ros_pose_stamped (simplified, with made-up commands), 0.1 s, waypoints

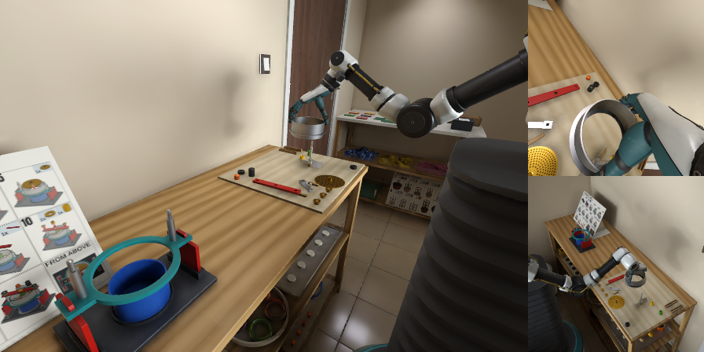R 624 -263 218, 1 0 -100, 87 49 1, 96, tips 15 -20 119, 21 115 120, 4 113 122, -12 108 121, -28 103 103. Base. Camera 151 589 425, 57 -71 -41, -78 -63 2
pose: {position: {x: 0.6235, y: -0.2630, z: 0.2182}, orientation: {x: 0.506, y: 0.862, z: 0.003, w: 0.002}}
gripper: {position: 0.0960}
thumb: {thumb_x: 0.0146, thumb_y: -0.0203, thumb_z: 0.1192}
index: {index_x: 0.0214, index_y: 0.1149, index_z: 0.1197}
middle: {middle_x: 0.0040, middle_y: 0.1127, middle_z: 0.1225}
ring: {ring_x: -0.0124, ring_y: 0.1079, ring_z: 0.1208}
little: {little_x: -0.0283, little_y: 0.1034, little_z: 0.1028}
base: {forward: 0.0000, left: 0.0000, turn_left: 0.000}

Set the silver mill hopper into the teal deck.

pose: {position: {x: 0.6239, y: -0.2581, z: 0.2203}, orientation: {x: 0.504, y: 0.863, z: 0.004, w: 0.001}}
thumb: {thumb_x: 0.0122, thumb_y: 0.0022, thumb_z: 0.1245}
index: {index_x: 0.0202, index_y: 0.0947, index_z: 0.1255}
middle: {middle_x: 0.0047, middle_y: 0.1009, middle_z: 0.1244}
ring: {ring_x: -0.0121, ring_y: 0.1027, ring_z: 0.1226}
little: {little_x: -0.0284, little_y: 0.1043, little_z: 0.1027}
base: {forward: 0.0005, left: 0.0004, turn_left: 0.000}
